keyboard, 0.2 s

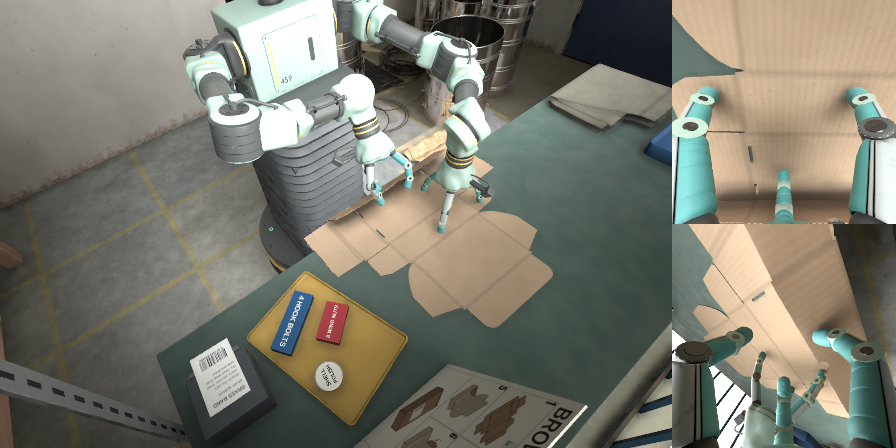R 66 647 604, 28 88 -38, 45 23 86, 77, tips 0 -48 147, 38 23 146, -41 24 146. L 221 709 597, 0 100 -1, -38 -1 -93, 142, tips 0 82 146, 73 -42 146, -72 -42 146. Base. Camera 1503, -8 78 61, 100 10 0

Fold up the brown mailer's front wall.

R> a22 r16 w23 i2 q1 l1 x4 index 1 0 0 L> x7 thumb 0 1 0 index -1 1 0
